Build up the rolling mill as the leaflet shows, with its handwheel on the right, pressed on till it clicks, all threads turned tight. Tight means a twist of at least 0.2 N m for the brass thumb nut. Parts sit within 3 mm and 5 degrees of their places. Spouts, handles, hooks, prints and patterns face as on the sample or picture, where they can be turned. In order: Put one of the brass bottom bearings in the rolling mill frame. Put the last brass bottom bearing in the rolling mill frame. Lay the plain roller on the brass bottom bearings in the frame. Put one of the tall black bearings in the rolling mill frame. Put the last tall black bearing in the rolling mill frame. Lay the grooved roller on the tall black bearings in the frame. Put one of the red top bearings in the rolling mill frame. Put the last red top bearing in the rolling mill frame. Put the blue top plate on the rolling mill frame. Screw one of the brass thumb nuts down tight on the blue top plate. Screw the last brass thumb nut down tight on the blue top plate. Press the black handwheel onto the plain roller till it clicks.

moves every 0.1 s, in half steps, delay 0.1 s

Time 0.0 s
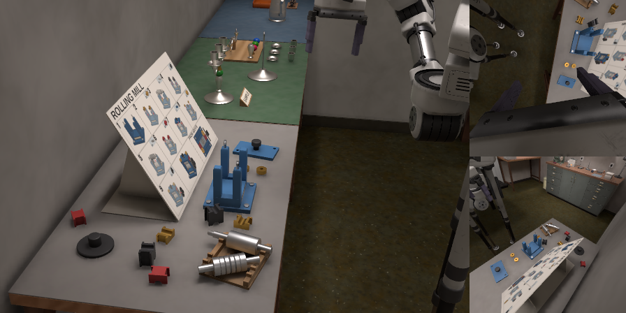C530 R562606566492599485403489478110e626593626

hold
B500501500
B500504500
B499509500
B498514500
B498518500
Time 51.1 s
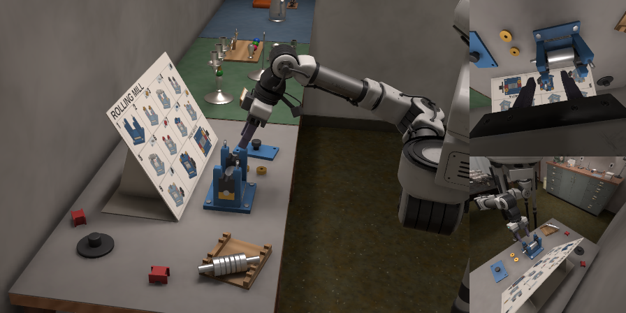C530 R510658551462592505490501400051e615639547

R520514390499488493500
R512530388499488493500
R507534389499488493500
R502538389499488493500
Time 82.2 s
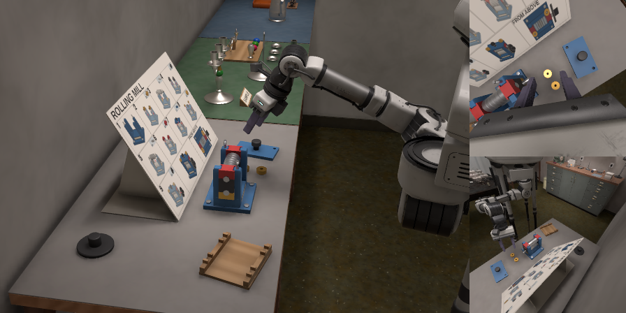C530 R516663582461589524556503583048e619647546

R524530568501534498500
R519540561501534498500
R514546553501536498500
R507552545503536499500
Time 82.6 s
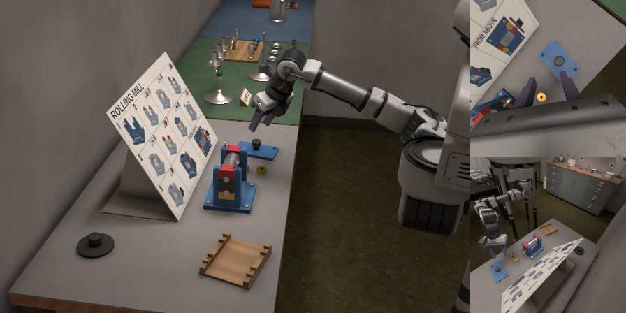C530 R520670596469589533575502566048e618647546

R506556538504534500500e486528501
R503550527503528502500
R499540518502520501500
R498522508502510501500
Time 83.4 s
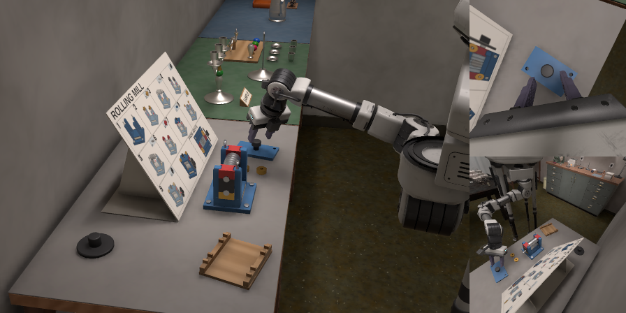C530 R521683604479589541590501544048e614653546

R497520510
R495528513
R494530515
R493526512
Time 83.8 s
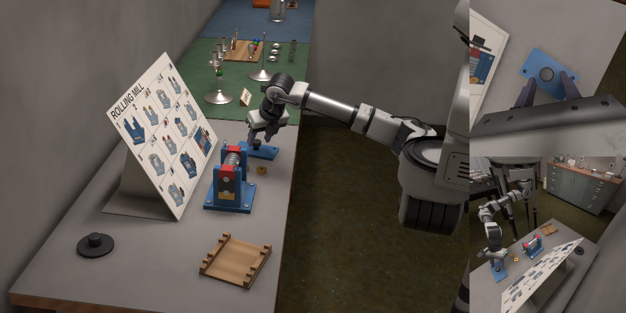C530 R521687606479589541590501544048e613654546

R494522510
R497514505
hold
hold
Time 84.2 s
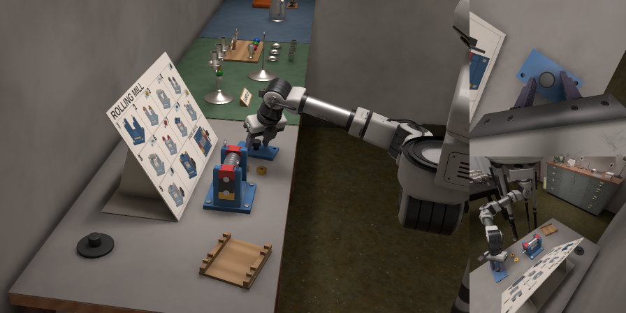C530 R519691608478589541590501545048e612656546

R500500500500500500460
R499500502500500500460
R500500500500500500460
hold
hold
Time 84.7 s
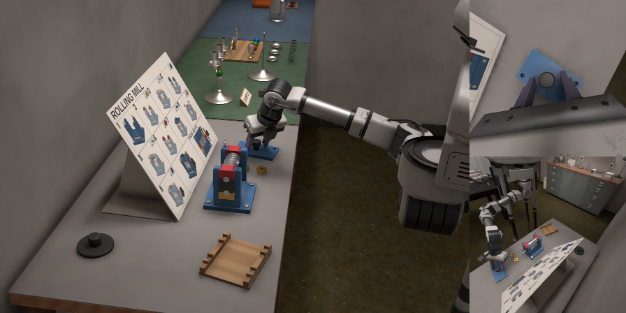C530 R519691608478589541590501545044e612656546

R500500500500500500464
hold
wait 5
R496484495499494497500
R492466489497486496500
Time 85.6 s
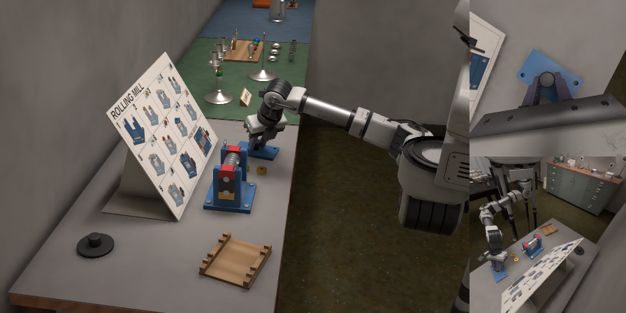C530 R519691608478589541590501545028e612656546

R489448478498476495500
R488440468497470494500
R485438464495466493500
R484442466493464492500
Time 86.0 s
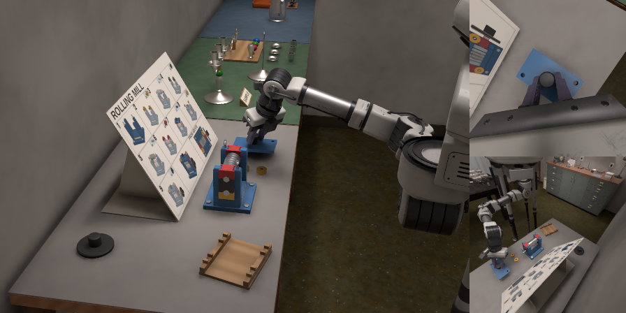C530 R517683604476591535581499558028e611651547

R484444466495464493500
R483442465496464495500
R483438461496464495500
R482434458496464495500
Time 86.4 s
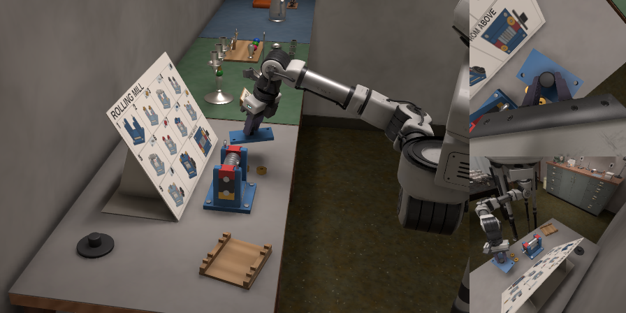C530 R514672597474593525563497578028e609644548

R480434457497464498500
R480438457496464500500
R481446460496464500500
R483452461496464500500
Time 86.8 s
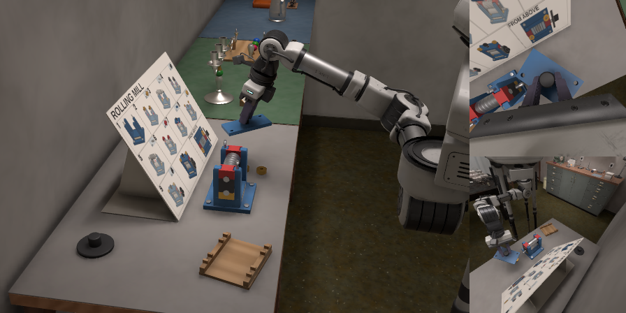C530 R510659588471595514540499592028e605637548

R485460462497464501500
R485466464497464501500
R485474464498462503500
R487480465498462503500
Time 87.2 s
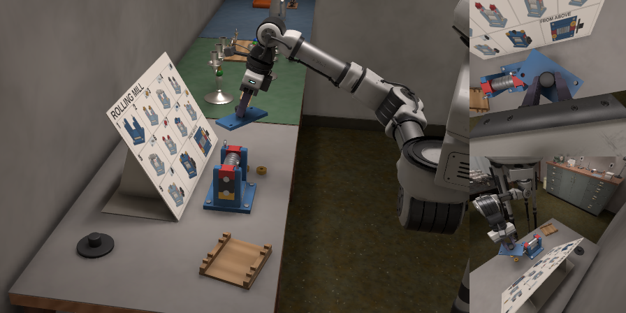C530 R506651579468595503514501599028e601634549

R490486465497464505500
R490490460497464505500
R489496453497464505500e490524501
R490498449498464508500
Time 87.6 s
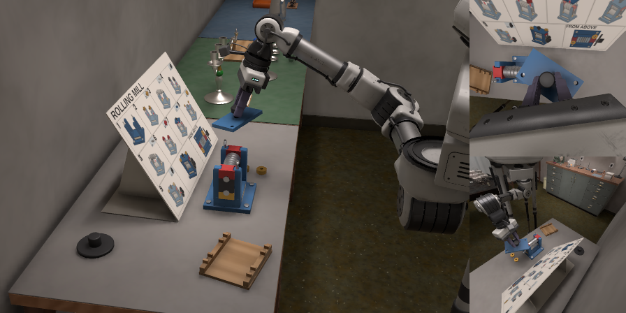C530 R504649572466594493486503599028e599635549

R491504442498464508500
R494506437498464508500
R493512430497464510500
R494516428497466510500
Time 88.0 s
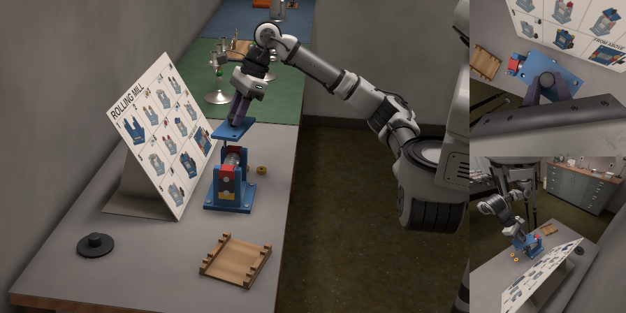C530 R502650559465592482460503592028e598641549

R496514436497472510500
R497510452498480508500
R498504474500490504500
hold
